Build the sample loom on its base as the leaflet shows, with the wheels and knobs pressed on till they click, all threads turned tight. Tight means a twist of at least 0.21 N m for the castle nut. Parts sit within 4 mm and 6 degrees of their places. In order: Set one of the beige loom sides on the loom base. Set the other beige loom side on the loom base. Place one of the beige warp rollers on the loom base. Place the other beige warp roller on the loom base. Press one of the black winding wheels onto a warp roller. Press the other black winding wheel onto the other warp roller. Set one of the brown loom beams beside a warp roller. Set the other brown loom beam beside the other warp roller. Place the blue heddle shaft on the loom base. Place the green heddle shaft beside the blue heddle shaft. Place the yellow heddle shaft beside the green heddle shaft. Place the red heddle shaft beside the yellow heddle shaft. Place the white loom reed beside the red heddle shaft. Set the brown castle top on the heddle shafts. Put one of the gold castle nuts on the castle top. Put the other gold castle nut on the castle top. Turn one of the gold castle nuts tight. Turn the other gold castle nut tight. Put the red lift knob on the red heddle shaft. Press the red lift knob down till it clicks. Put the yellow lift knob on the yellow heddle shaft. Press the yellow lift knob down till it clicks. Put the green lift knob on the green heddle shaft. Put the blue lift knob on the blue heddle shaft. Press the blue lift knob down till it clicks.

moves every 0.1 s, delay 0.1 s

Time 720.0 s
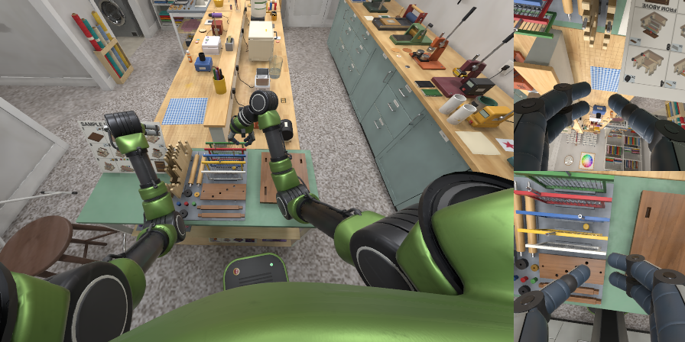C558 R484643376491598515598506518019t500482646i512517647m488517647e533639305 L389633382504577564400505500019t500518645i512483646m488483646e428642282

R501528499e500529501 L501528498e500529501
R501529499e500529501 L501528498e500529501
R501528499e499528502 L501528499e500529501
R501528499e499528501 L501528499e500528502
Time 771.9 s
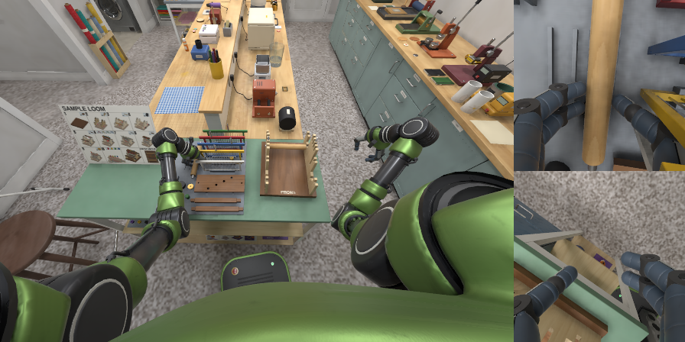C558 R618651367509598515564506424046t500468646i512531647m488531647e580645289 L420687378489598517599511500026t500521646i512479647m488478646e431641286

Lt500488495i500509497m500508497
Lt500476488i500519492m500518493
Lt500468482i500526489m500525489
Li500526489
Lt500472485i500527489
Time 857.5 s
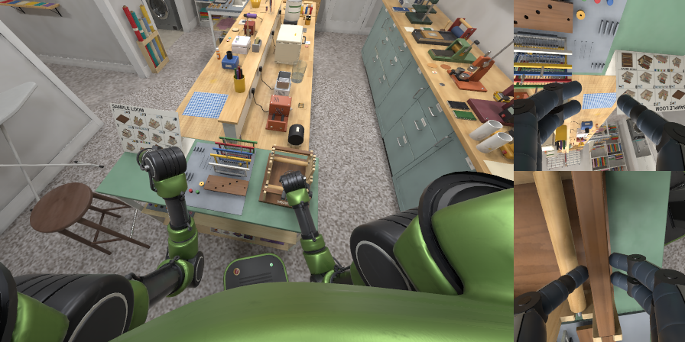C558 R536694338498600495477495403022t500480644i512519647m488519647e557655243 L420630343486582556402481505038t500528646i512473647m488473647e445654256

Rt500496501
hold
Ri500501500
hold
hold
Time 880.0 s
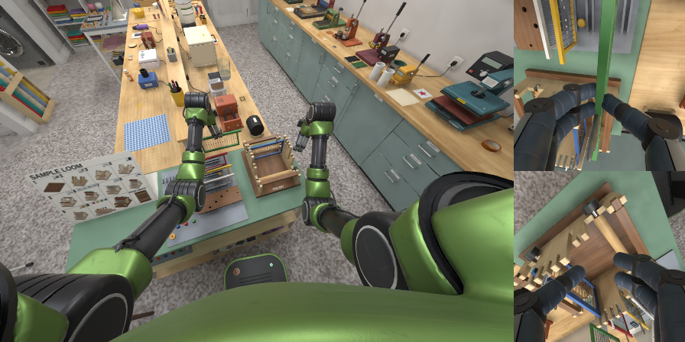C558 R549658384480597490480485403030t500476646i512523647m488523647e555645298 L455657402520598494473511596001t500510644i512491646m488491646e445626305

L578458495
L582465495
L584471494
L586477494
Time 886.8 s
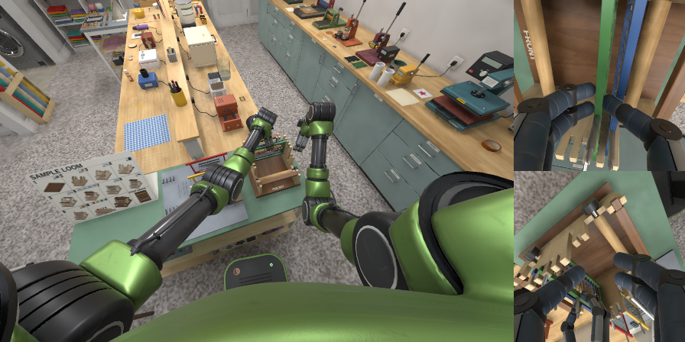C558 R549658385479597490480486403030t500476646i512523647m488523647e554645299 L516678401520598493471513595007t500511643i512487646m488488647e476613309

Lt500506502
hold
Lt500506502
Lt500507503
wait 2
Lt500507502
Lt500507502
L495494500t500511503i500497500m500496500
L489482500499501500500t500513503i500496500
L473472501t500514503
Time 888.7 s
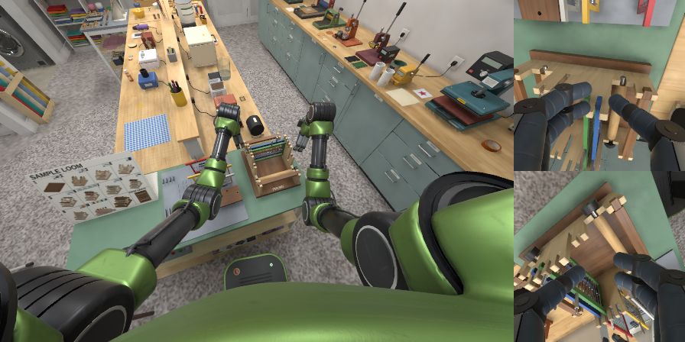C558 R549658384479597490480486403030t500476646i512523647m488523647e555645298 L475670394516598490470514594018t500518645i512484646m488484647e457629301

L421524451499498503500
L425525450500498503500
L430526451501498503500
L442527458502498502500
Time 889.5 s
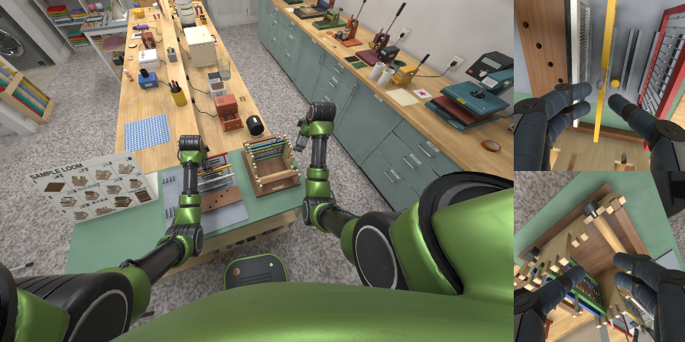C558 R549658385480597490480486403030t500476646i512523647m488523647e555645299 L438685371512599492466511593017t500518645i512484646m488484647e443648275

hold
hold
hold
hold
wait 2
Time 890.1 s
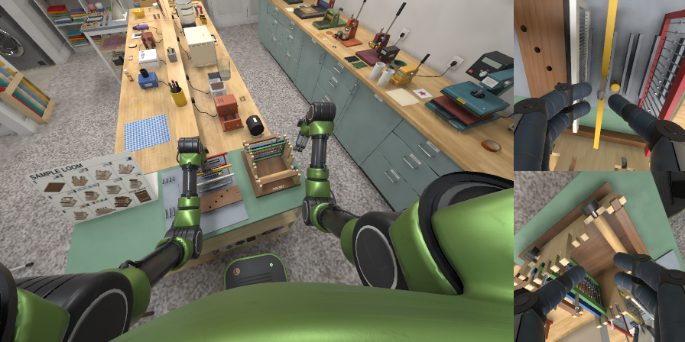C558 R549658385480597490480486403030t500476646i512523647m488523647e555645299 L438686370512599493466511593017t500518645i512484646m488484647e442648273

L500500500
hold
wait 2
L501506499501499501500
L502514500
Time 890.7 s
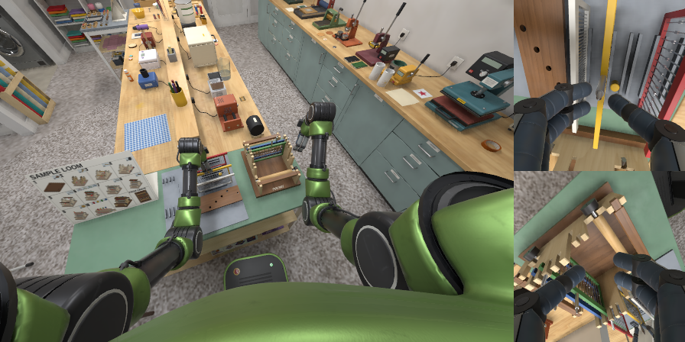C558 R549658385480597490480486403030t500476646i512523647m488523647e555645299 L438686370512599493466511593017t500518645i512484646m488484647e442648273

L502520499
L501520499
L501515499
hold
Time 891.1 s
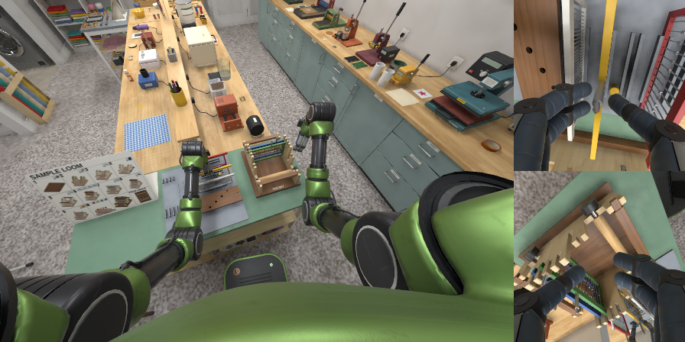C558 R549658385480597490480486403030t500476646i512523647m488523647e555645299 L438691370511599493465510593017t500518645i512484646m488484647e442649272

hold
Lt500496500i500504500m500504500
Lm500505500
Lt500496500i500504500m500505500
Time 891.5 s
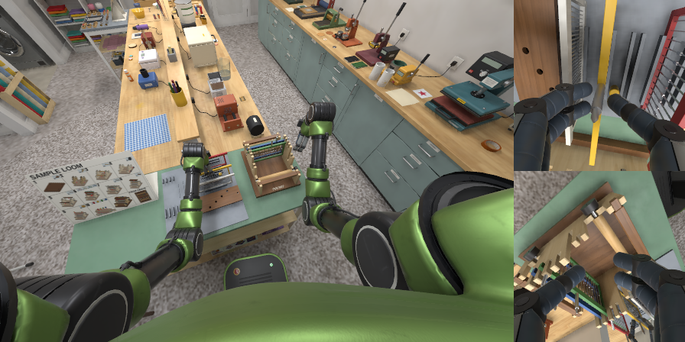C558 R549658385480597490480486403030t500476646i512523647m488523647e555645299 L438693370511599493465510593014t500516645i512485646m488485647e443649272

Lt500495500i500504500m500505500
Li500504500m500505500
Lt500495500i500504500m500505500
Lt500501500i500505500m500500499
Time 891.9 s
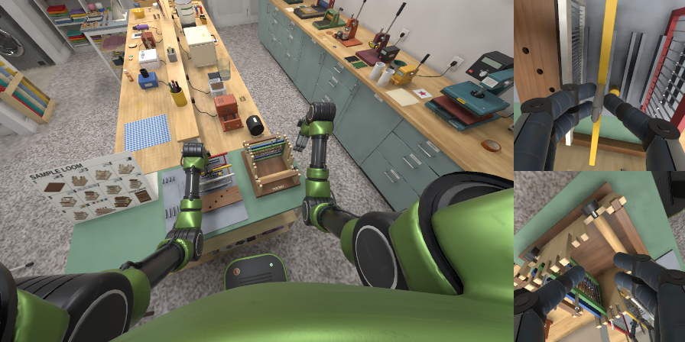C558 R549658385480597490480486403030t500476646i512523647m488523647e555645299 L438693370511599494465510593006t500512646i512489646m488489647e443649272

Lt500493497i500504498m500506497
Lt500481490i500513493m500516492
Lt500471482i500521488m500523488
Lt500469480i500523487m500525486
Lt500471482
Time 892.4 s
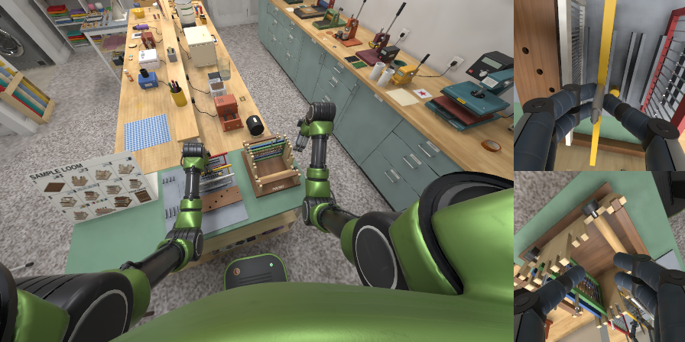C558 R549658385480597490480486403030t500476646i512523647m488523647e555645299 L438693370511599493465510593002t500510644i512491646m488491646e443649272

Lm500526486
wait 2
L500486499
L501472499
L509453501500501500500
L518440502499502500500
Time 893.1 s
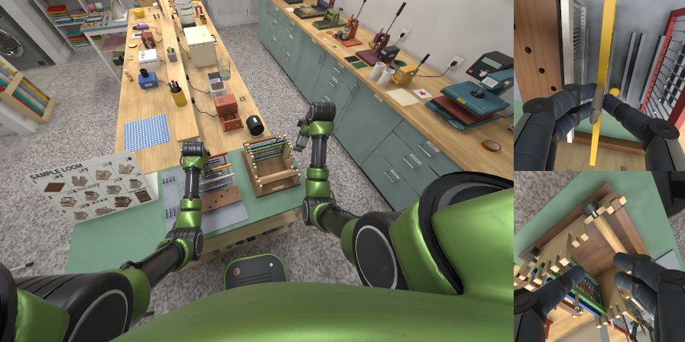C558 R549658385480597490480486403030t500476646i512523647m488523647e555645299 L438692370511599493465510593001t500510644i512491646m488491646e443649272

L530431504
L539427505498503499500
L547427506
L553428506499503499500
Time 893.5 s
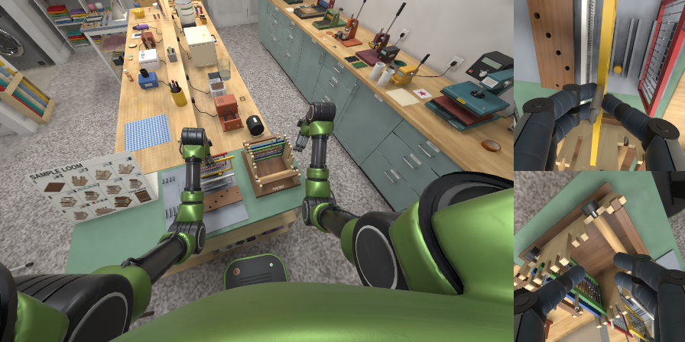C558 R549658385480597490480486403030t500476646i512523647m488523647e555645299 L446672372511599493467511594001t500509644i512491646m488491646e445646278

L558433509500502498500
L564439511501501498500
L570450516501500498500
L575461521501500498500
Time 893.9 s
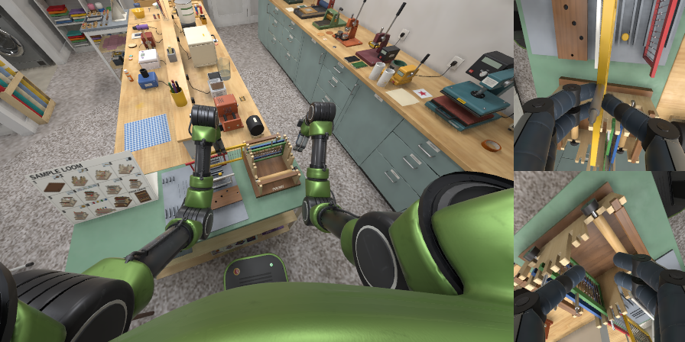C558 R549658385480597490480486403030t500476646i512523647m488523647e555645299 L462651375512599492469511595001t500509644i512491646m488491646e451639289

L580472525
L582480528501499499500
L583487530
L582491531501499500500
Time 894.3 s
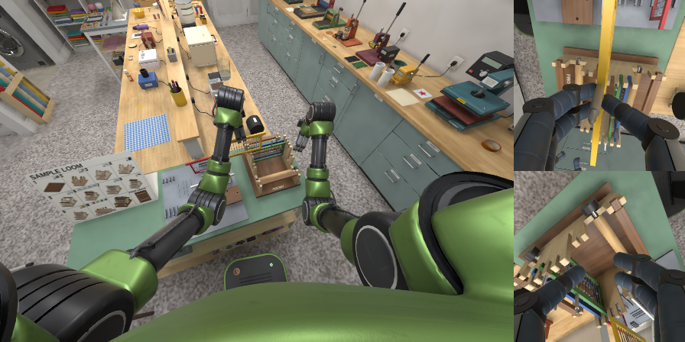C558 R549658385480597490480486403030t500476646i512523647m488523647e555645298 L486641382514599493469511595001t500509644i512491646m488491646e463630299

L576496530500500501500
L567500528500501501500
L548508521
L530514514501502501500t500472483i500524487
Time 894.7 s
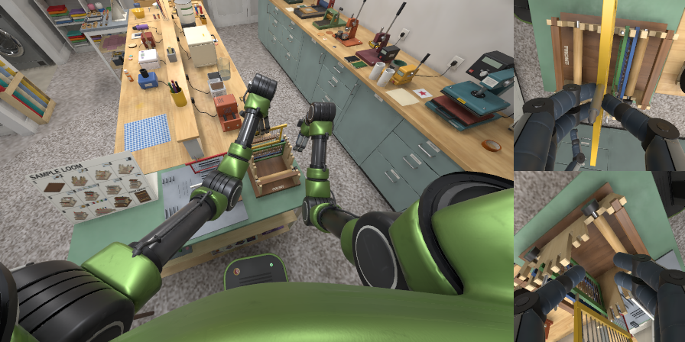C558 R549658384479597490480486403030t500476646i512523647m488523647e554645298 L510640392513599492469511594001t500509644i512491646m488491646e476616306

L514513507
hold
hold
hold
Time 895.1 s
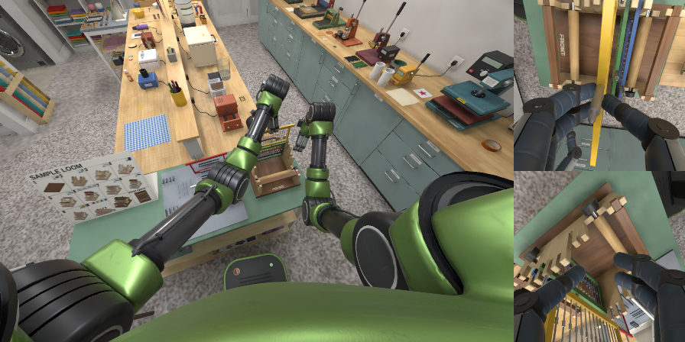C559 R549658384479597490480486403030t500476646i512523647m488523647e554645298 L518643396511599492470511595001t500510644i512491646m488491646e480610308

hold
L497501496501500495500
L495503495502500491500
L494506495502500490500
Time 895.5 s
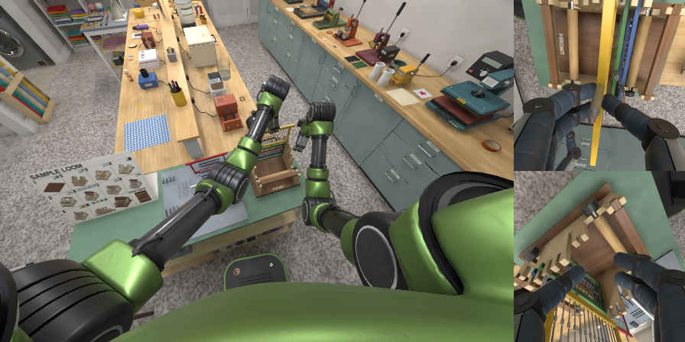C558 R549658384479597490480486403030t500476646i512523647m488523647e554645298 L518644396512599493471511595001t500510644i512491646m488491646e480611308

L494509496
L494509496500500496500
L493509496
L494509497
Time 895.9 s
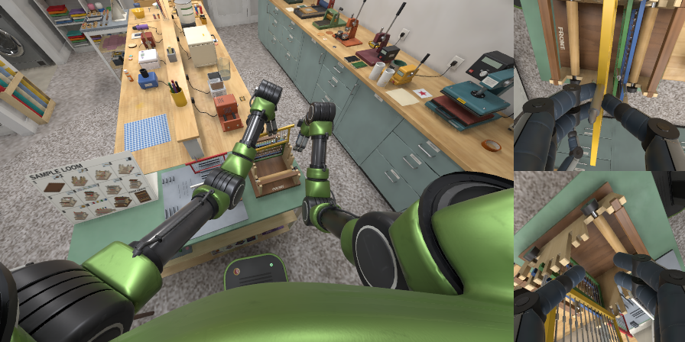C558 R549658384480597490480486403030t500476646i512523647m488523647e555645298 L517646395520598494472512595001t500510644i512491646m488491646e476616306

L496509497
L498509498500500501500
L501510499500500502500
L503513500499500503500
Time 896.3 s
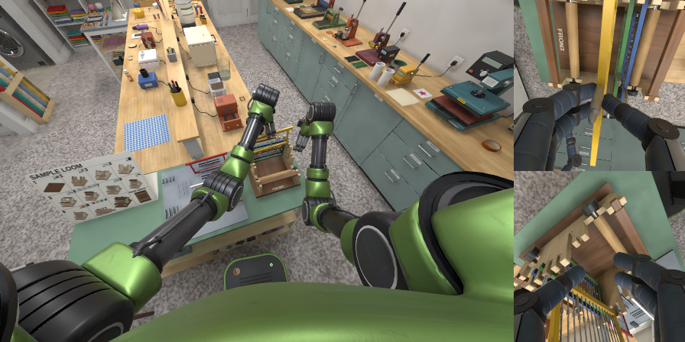C558 R549658384479597490480485403030t500476646i512523647m488523647e554645298 L515649394521598494472512595001t500510644i512491646m488491646e475618305

L505517500499500505500
L506523501498500506500
L506528502498500506500
L504534503
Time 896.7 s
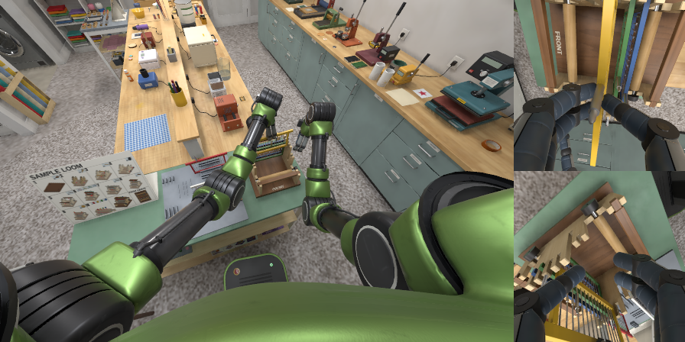C558 R549658384479597490480486403030t500476646i512523647m488523647e554645298 L517653395518598493471512595001t500510644i512491646m488491646e477616306

L502537504
L499535502
L498530500
L498520499
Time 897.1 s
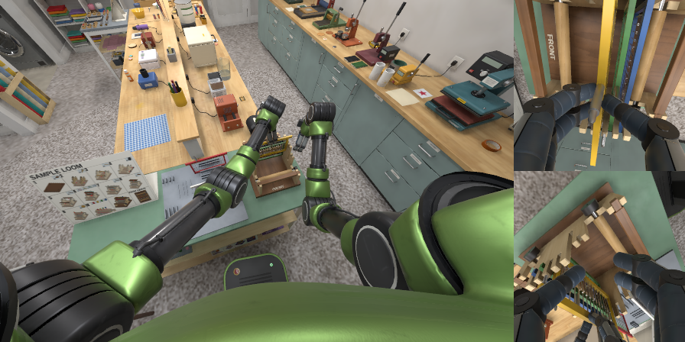C558 R549658384479597490480486403030t500476646i512523647m488523647e554645298 L518665396513599491471513595001t500510644i512491646m488491646e478614307

L499511498
hold
hold
hold
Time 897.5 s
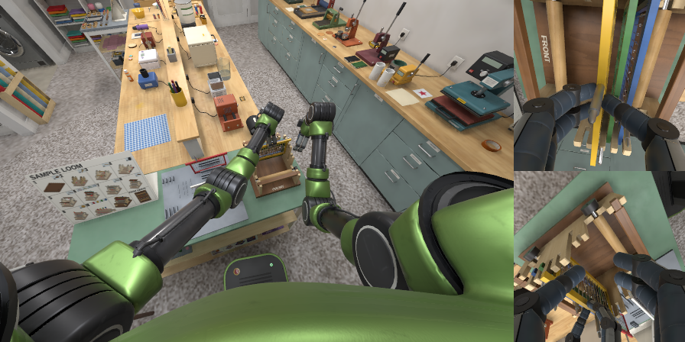C558 R549658384479597490480486403030t500476646i512523647m488523647e554645298 L518671397513599491470513595001t500510644i512491646m488491646e478614306

Lt500473484i500525486
hold
hold
hold
L498498498
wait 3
L499504498
L499510498
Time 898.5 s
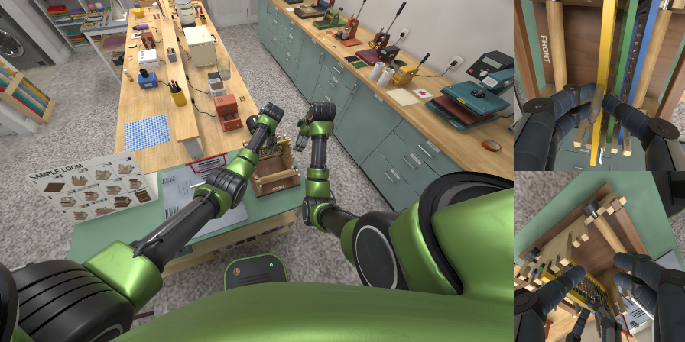C558 R549658384479597490480486403030t500476646i512523647m488523647e554645298 L518671397513599491471512595001t500510644i512491646m488491646e478615306

L499515498500500501500
L499518498
L499517498
L499514498
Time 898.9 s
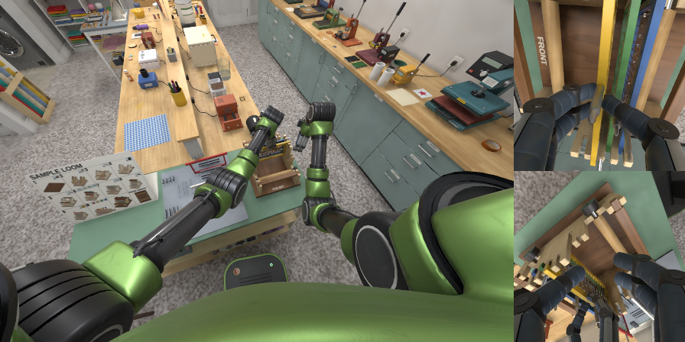C558 R549658384479597490480486403030t500476646i512523647m488523647e554645298 L518674396513599491470512595001t500510644i512491646m488491646e478614306

hold
hold
hold
hold
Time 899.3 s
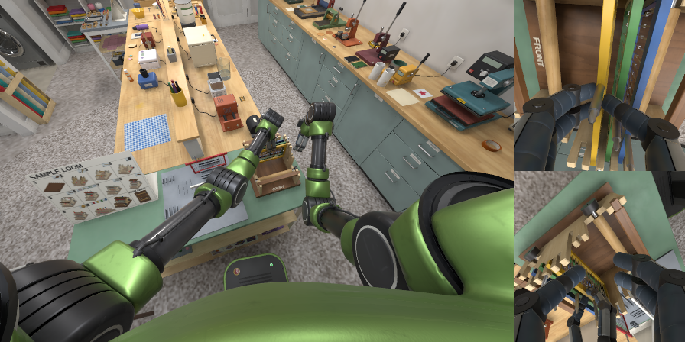C558 R549658384479597490480486403030t500476646i512523647m488523647e554645298 L518678396512599491470512595001t500510644i512491646m488491646e478614306

hold
hold
L499500498t500486493i500513494m500513494
Lt500501500i500501500m500501500
Lt500502500i500499500m500499500
L498500499t500503500i500497500m500497500
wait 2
Lt500503501
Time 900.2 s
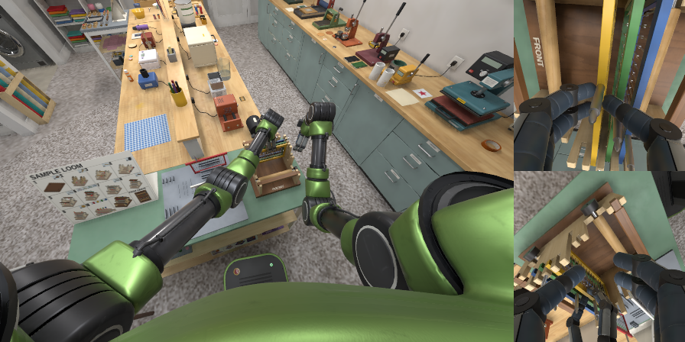C558 R549658385479597490480486403030t500476646i512523647m488523647e554645299 L518678397512599491470512595005t500511643i512488646m488488646e478614307

hold
Lt500504502
Lt500505502
hold
Lt500506502
hold
L498492498t500509502i500498500m500498500
L497479497499499499500t500510502
L488463497498498500500t500510502
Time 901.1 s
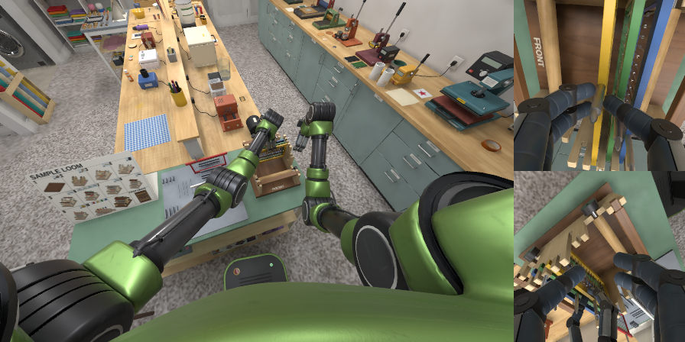C558 R549658385479597490480486403030t500476646i512523647m488523647e554645299 L518678397512599491470512595007t500512644i512487646m488488646e478614307

L472450497496498500500t500504501i500498500m500498500
L453453496496497500500t500498500m500498500
L434466496496498500500i500498500m500498500
L420485496497498500500
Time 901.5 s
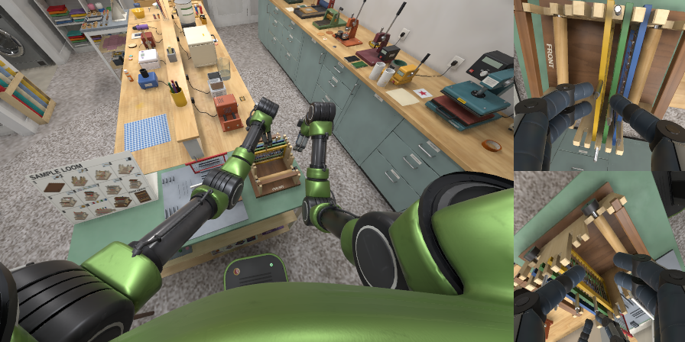C558 R549658384479597490480485403030t500476646i512523647m488523647e554645298 L509665396513599489468515594017t500519645i512485646m488485646e475616306

L413500496497499501500m500499500
L411512496498499501500
L412518495
L412522494500499501500
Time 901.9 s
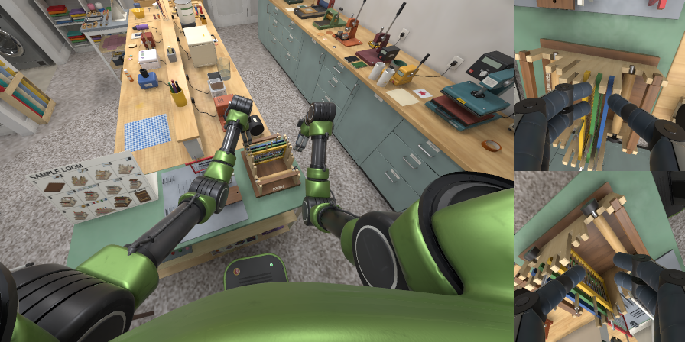C558 R549658385479597490480486403030t500476646i512523647m488523647e555645298 L487664395513598486467517593016t500517645i512484646m488484646e463623305

L412524493501499501500
L413525492502499501500
L413527492503500501500
L417528491504500501500
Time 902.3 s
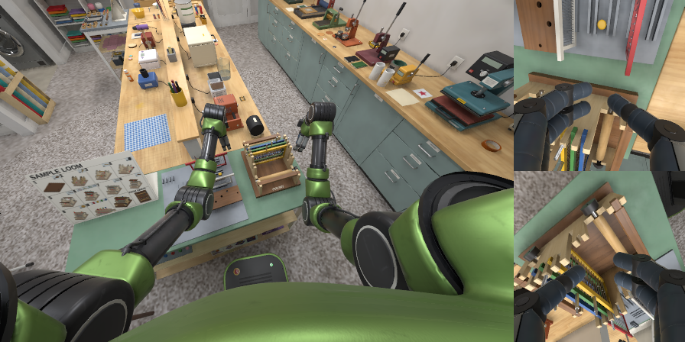C558 R549658384479597490480486403030t500476646i512523647m488523647e555645298 L457672394512598487466516592016t500517645i512484646m488484646e451630300

L422529491504500501500
L436529492505500500500
L454529493
L472524495503500500500
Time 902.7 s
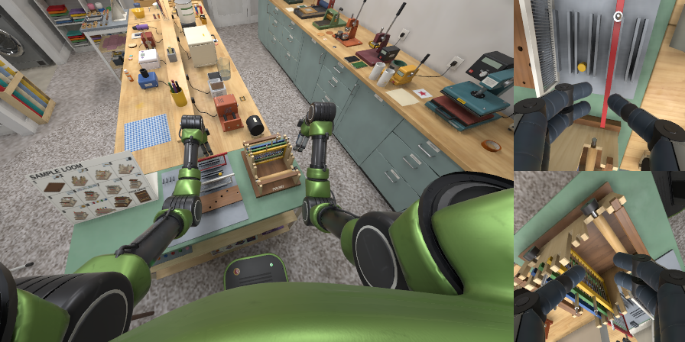C558 R549658385479597490480486403030t500476646i512523647m488523647e555645298 L437680392512599490466513593016t500517645i512484646m488484646e441635295

hold
L495507498
hold
hold
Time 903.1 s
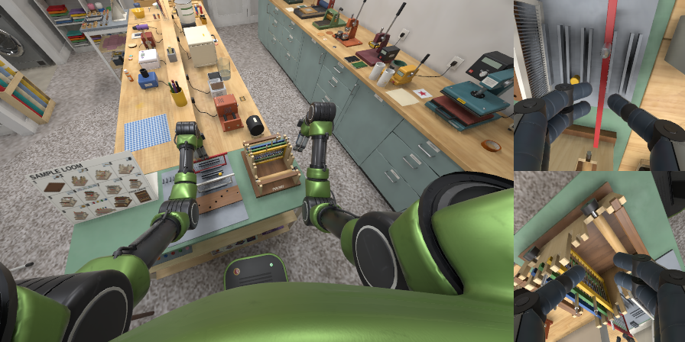C558 R549658385480597490480486403030t500476646i512523647m488523647e555645298 L430686391512599493466511593017t500517645i512484646m488484646e439637293

hold
hold
hold
L500500499
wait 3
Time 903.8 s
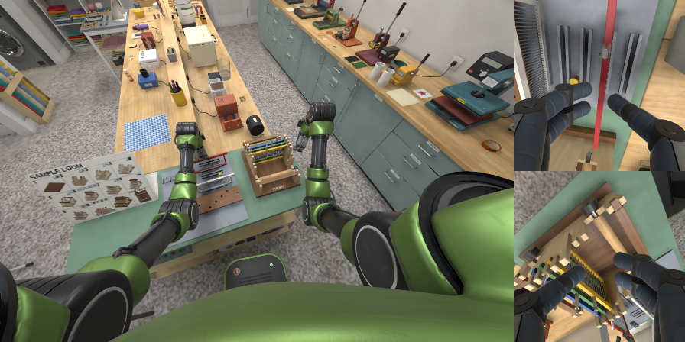C558 R549658385480597490480486403030t500476646i512523647m488523647e555645298 L430686391512599493466511593017t500517645i512484646m488484646e439637292

L501506499501500500500
L502514500
L502520499
L501521499
L500515499
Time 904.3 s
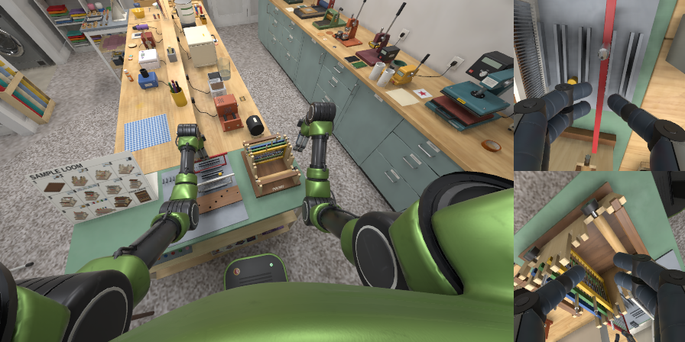C558 R549658385480597490480486403030t500476646i512523647m488523647e555645298 L430689391511599493466510593017t500517645i512484646m488484646e439637292

L500509499
hold
Lt500496500i500503500m500504500
Li500504500m500505500
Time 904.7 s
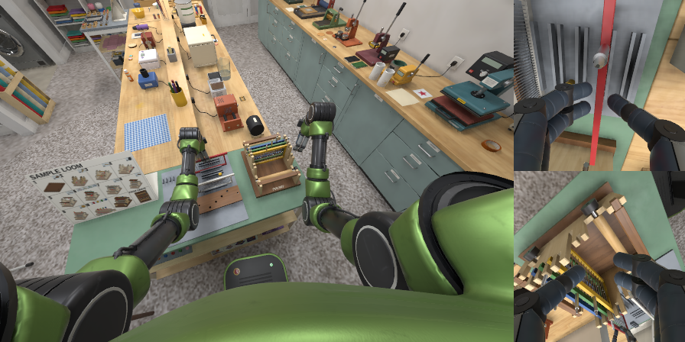C558 R549658385480597490480486403030t500476646i512523647m488523647e555645298 L431693391511599493466510593017t500517645i512484646m488484646e439637292

Lt500496500
Lt500496500i500504500m500505500
Lt500496500i500504500m500505500
Lt500496500m500505500
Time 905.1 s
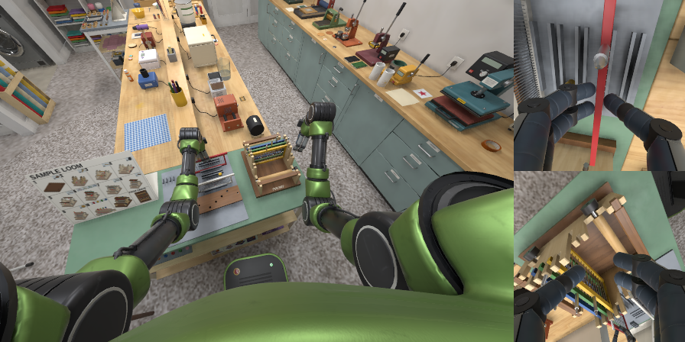C558 R549658385480597490480486403030t500476646i512523647m488523647e555645298 L431694391511599494466510593009t500513645i512487646m488488646e439637292

Lt500501500i500504500m500500499
Lt500489495i500508497m500509496
Lt500477487i500516492m500518491
Lt500468479i500523487m500525486
Lt500470481
